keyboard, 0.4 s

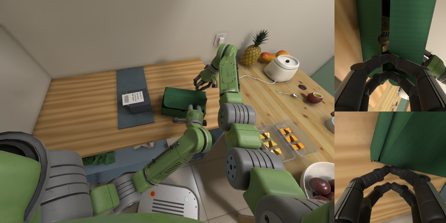R 188 589 574, -29 95 13, -94 -26 -24, 0, tips 18 -6 146, 18 6 146, -18 7 146, -18 -5 146. L 127 552 377, 12 54 83, 7 -84 54, 0, tips 19 4 145, 18 -6 147, -18 -7 146, -18 4 145. Base. Head 8 56. Camera 661, 0 83 56, 100 0 0

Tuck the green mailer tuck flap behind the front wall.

L> d2 f10 w14 k2 thumb 0 -4 -1 index 0 6 -3 middle 0 5 -2 ring 0 -5 -3
